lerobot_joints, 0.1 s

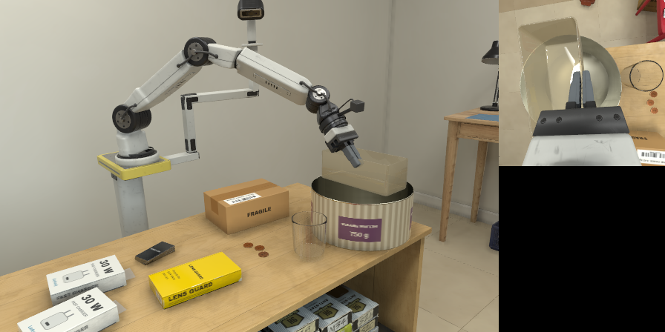R joints -33 49 68 -43 32 -117, 725 311 1074, 68 0 -73, 1 -100 1, 2. Camera 1292 -419 1339, -78 56 -28, 60 80 -5
{"j1.pos": -32.5, "j2.pos": 49.5, "j3.pos": 67.7, "j4.pos": -42.9, "j5.pos": 32.3, "j6.pos": -117.3, "grip.pos": 3}

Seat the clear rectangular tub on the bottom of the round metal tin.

{"j1.pos": -32.5, "j2.pos": 52.3, "j3.pos": 68.8, "j4.pos": -47.3, "j5.pos": 29.6, "j6.pos": -112.2, "grip.pos": 1}
